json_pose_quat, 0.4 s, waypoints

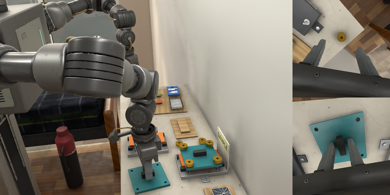R 469 -253 27, 0 -1 -100, -22 98 -1, 28. L 409 375 78, 0 0 -100, -57 82 0, 65. Camera 491 -902 592, -1 90 -44, 100 -3 -8
{"right": {"position": [0.469, -0.253, 0.027], "rotation": [0.001, 0.108, -0.994, 0.003], "gripper": 0.028}, "left": {"position": [0.409, 0.375, 0.078], "rotation": [0.000, 0.296, -0.955, -0.002], "gripper": 0.065}}

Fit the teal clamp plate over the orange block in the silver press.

{"right": {"position": [0.470, -0.253, 0.023], "rotation": [0.000, 0.109, -0.994, 0.003], "gripper": 0.000}}
